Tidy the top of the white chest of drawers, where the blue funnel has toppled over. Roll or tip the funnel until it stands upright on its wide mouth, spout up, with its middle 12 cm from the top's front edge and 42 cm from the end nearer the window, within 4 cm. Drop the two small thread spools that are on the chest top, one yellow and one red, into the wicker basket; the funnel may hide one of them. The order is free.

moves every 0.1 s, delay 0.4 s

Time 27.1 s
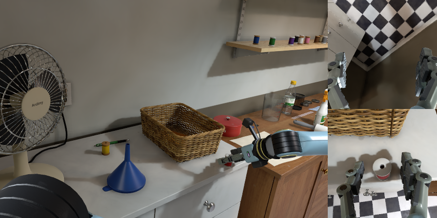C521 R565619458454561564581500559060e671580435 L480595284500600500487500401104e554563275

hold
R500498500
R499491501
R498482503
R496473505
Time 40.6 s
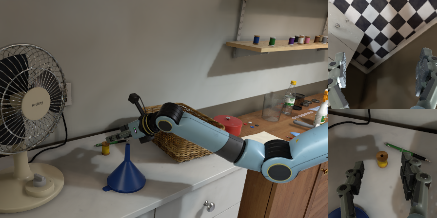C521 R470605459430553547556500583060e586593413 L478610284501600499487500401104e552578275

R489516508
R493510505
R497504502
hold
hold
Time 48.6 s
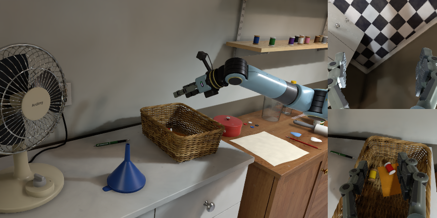C521 R524574491438553558568500573050e636567463 L478610284501600499487500401104e552578275

done
